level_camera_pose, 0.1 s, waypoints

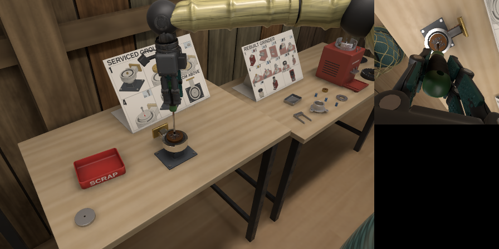R -51 449 721, 6 100 -1, 14 0 99, 30. Camera 704, -1 62 79, 100 2 0
R487612430506600499514500599030

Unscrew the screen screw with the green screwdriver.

R487612431505600503436501577021
